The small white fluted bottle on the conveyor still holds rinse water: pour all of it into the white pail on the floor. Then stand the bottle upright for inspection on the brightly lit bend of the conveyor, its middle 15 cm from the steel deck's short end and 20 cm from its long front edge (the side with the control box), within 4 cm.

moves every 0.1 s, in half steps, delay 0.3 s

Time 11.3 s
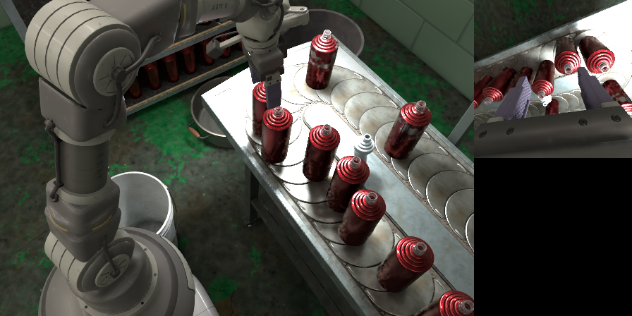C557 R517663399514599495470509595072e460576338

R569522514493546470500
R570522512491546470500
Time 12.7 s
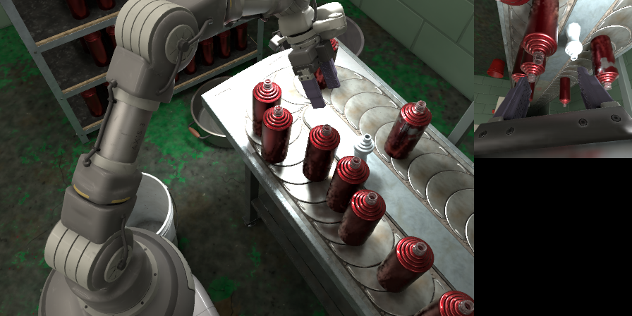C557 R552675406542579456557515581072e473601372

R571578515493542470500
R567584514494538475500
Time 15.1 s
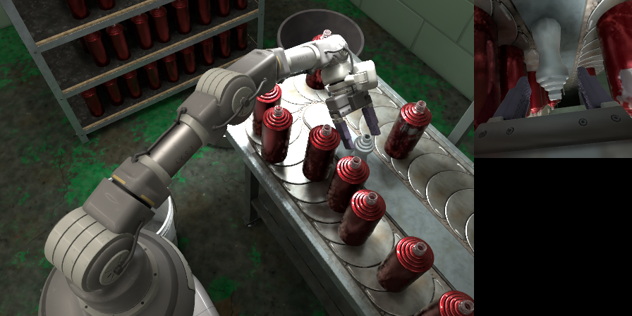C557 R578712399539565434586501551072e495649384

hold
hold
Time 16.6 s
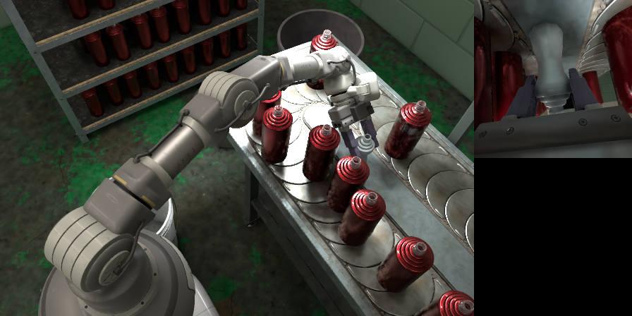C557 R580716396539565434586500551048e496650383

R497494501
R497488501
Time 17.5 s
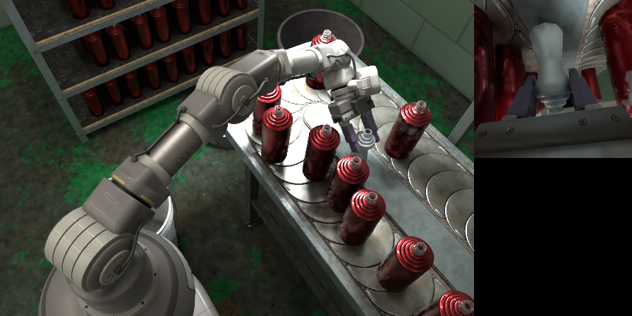C557 R579708398540565435585500553048e493641384

R479350508500460500500
R470356507500460500500e430358458
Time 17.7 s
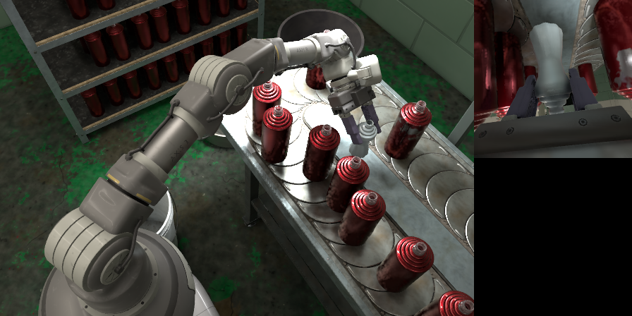C557 R578699399543565437583500556048e490633383

R460368508500462500500
R439390507500468500500
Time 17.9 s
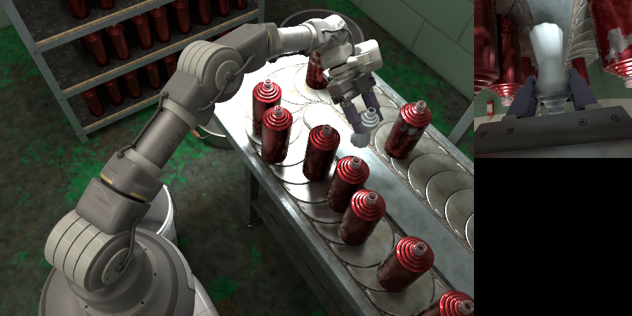C557 R577688399548565441577500563048e485622381

R415414508500476500500
R390440508
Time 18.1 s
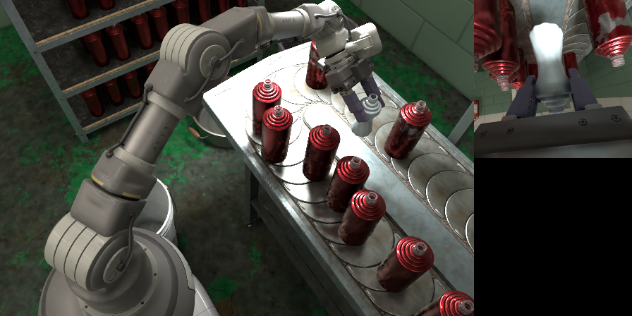C557 R574675400556565448569499573048e479612378

R374460507
R372476506
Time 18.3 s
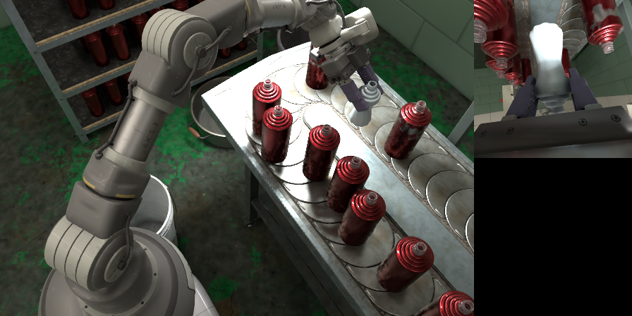C557 R570669400559565452564499577048e474603375

R380484505
R406490505
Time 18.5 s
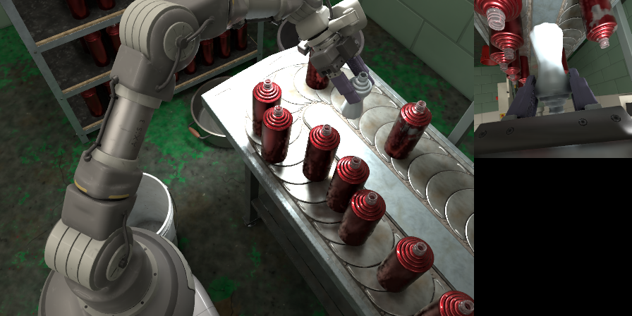C557 R562664401561565454560499580048e467597372

R434494503
R461496502
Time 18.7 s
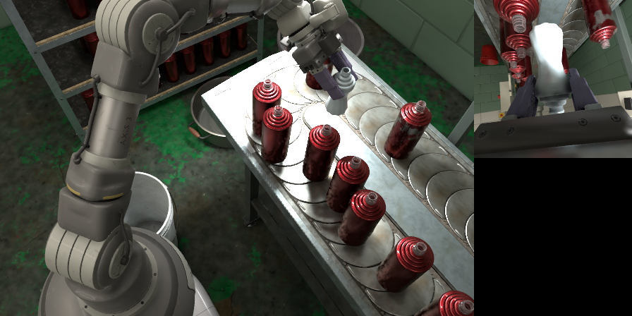C557 R553662402561565455560499580048e461593370

hold
R492498499
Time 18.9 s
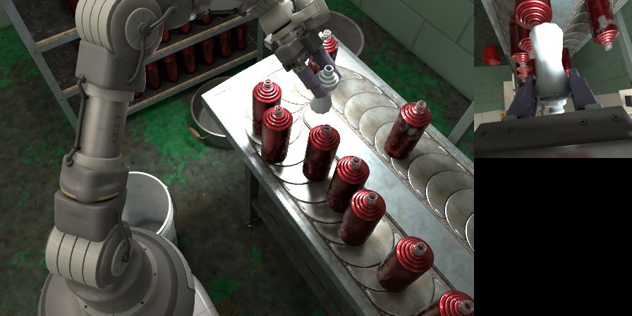C557 R546662402561565455560499580048e458591369

hold
hold
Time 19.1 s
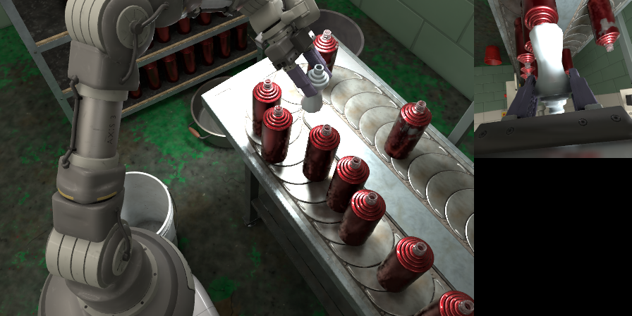C557 R543662402561565455560499580048e457591369

hold
R489500501498496499500
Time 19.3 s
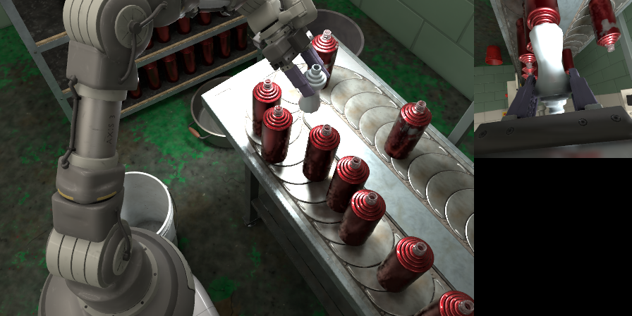C557 R542662402561565454561500580048e456591369

R479500501496492499500
R455500502492486498500
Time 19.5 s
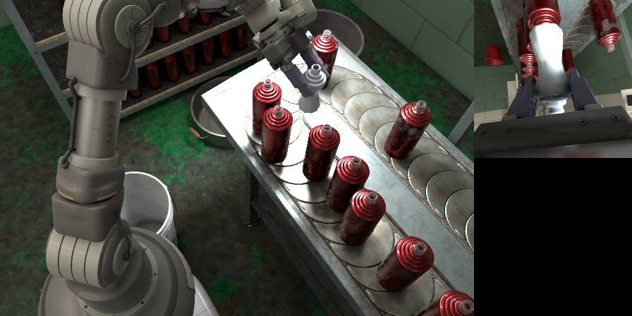C557 R542662402561565454561500580048e456591369

R430500502489480496500
R402502504483470494500
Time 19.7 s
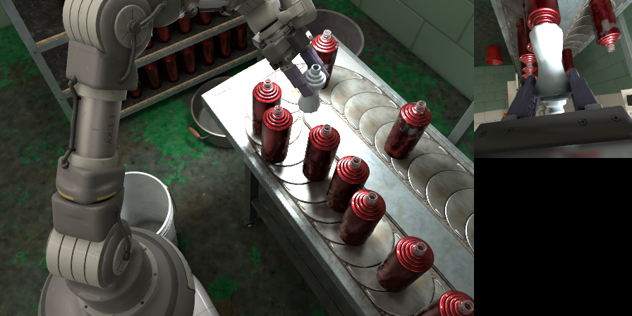C557 R542662402561565454560500580048e456590368

R376504506479464493500
R359508506477458493500
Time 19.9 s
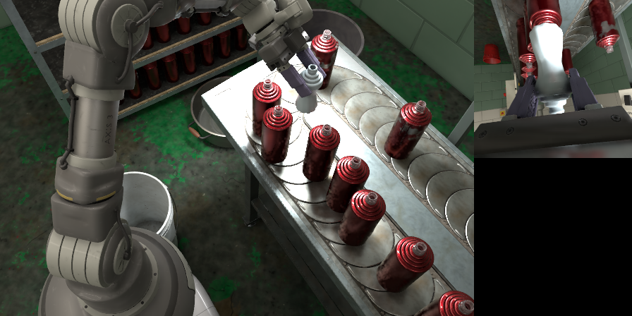C557 R539662402563564456557501582048e453589367

R351514506475456492500
R350526508475454492500
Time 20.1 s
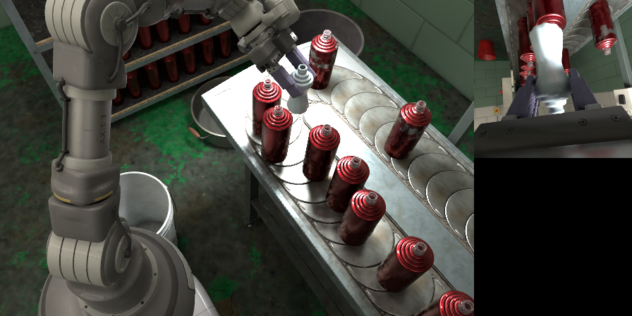C557 R532662402567561458551503586048e448586365

R352538508473454491500
R354554509473452491500
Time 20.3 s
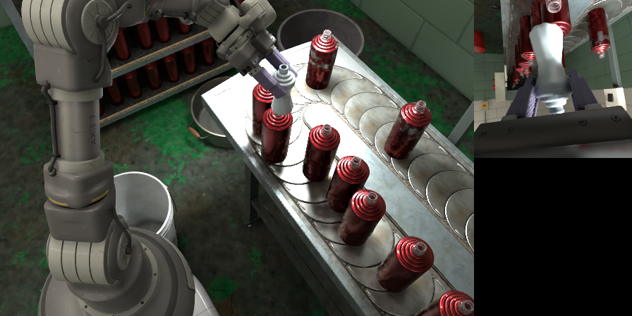C557 R521663403573557462541507591048e442583361

R358564508473452491500
R360574509473452493500
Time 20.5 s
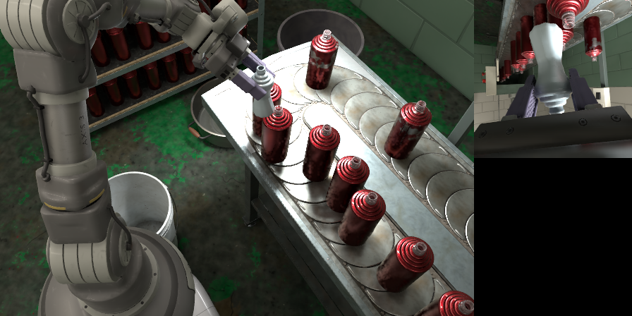C557 R510664403579553468530512595048e437582359

R363578508473454493500
R362582509473454493500
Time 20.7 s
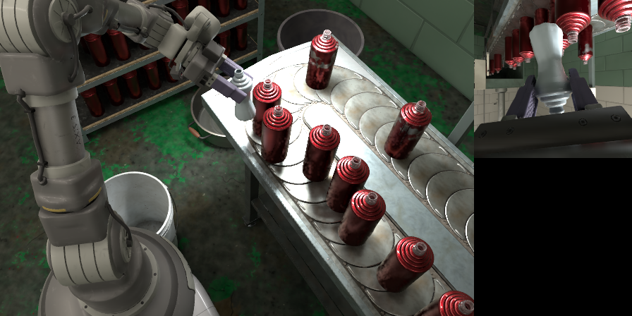C557 R499668404584549474519518597048e432582359

R362584509473454491500
R362584509473452491500
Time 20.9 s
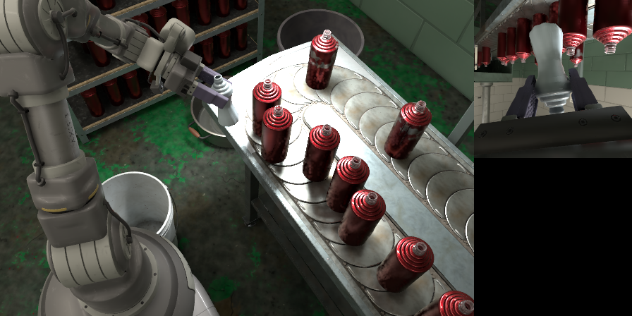C557 R489674404587545482507525597048e428584361

R362584509473452491500
R362586509473452493500
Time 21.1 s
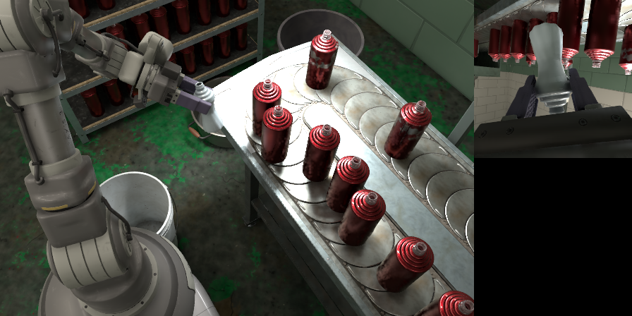C557 R479680405590542489496531595048e422586363

R366590511475452494500
R374598511475452494500
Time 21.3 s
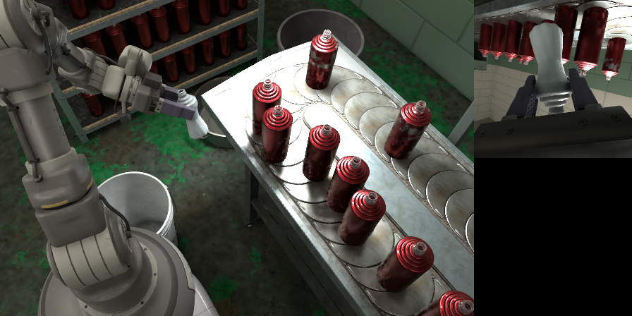C557 R469686406592539498486538591048e416590366

R383606510475452492500
R396618510473452491500
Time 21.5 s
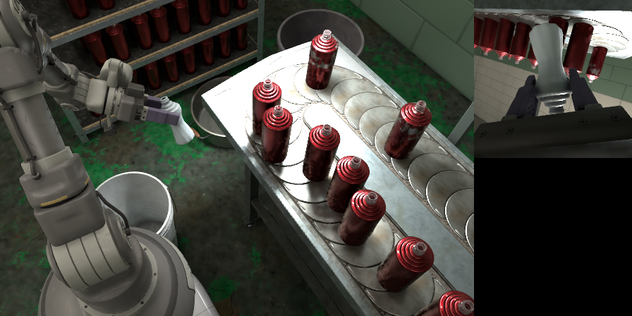C557 R456694407592537509473546585048e409595368

R407630507473452491500
R417640509473452491500
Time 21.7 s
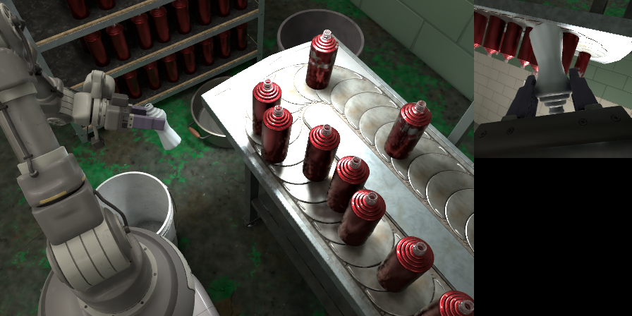C557 R449700407592536516466550580048e402600371

R424646509473452493500
R425648509473452493500
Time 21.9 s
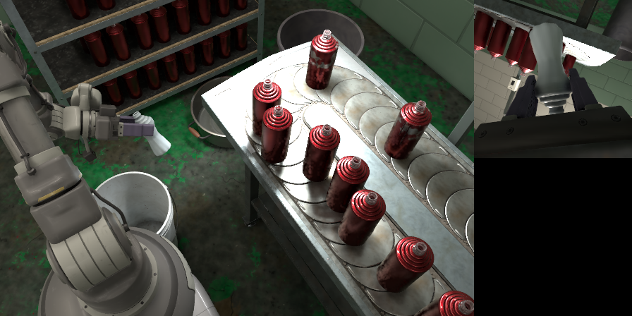C557 R441708408590535525459556572048e396608374

R426650507473452493500
R426650507473452493500
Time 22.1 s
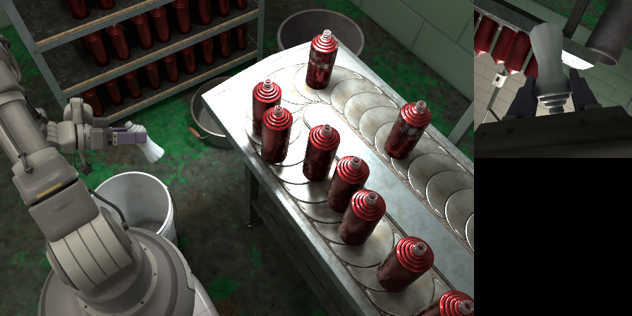C557 R435719409588535533452562562048e389617376

R429648506473452491500
R435642506472454489500
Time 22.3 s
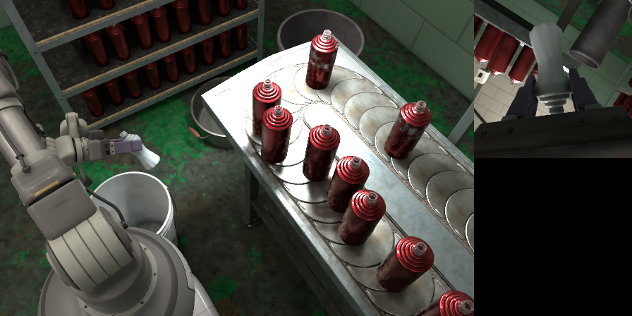C557 R429730409584536541447567552048e384627377

R443632507471458486500
R456616505470464482500
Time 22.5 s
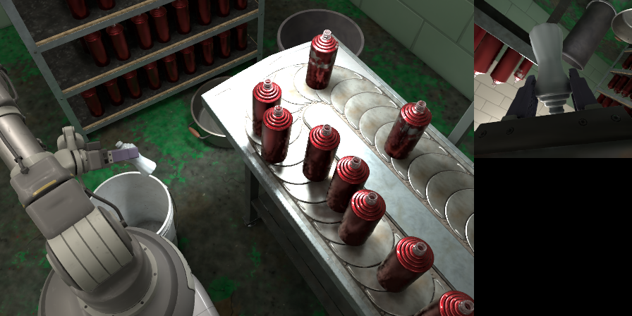C557 R424741410579537548443571540048e379637378

R469600505468468477500
R484582503466472470500
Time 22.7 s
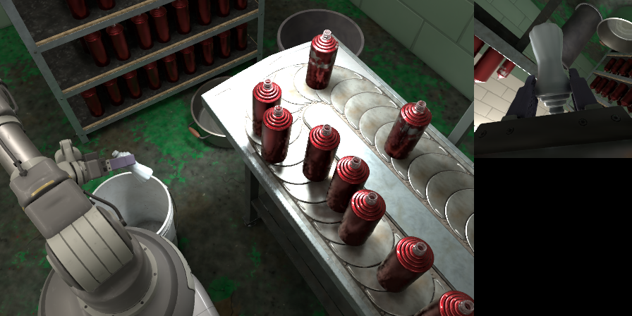C557 R419752410575538555441576528048e375647377

R495568503465476465500
R501560503466478462500
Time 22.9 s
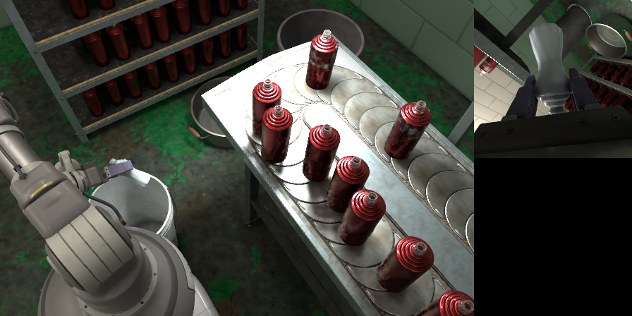C557 R415760411571538559443580517048e373655376

R504556501464480461500
R506556502465480459500
